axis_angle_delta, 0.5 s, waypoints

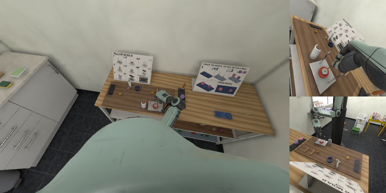R 512 -207 144, 20 7 -98, 92 33 21, 0, tips 28 50 148, 27 68 151, 8 52 82, -13 49 72. Camera 97 -13 943, 51 -10 -86, -19 -98 0

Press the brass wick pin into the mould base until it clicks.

position: 0.0 0.0 -0.3; thumb: 0.1 0.5 -0.2; index: 0.0 -0.5 -0.1; middle: 0.0 0.0 0.0; ring: 0.0 0.0 0.0
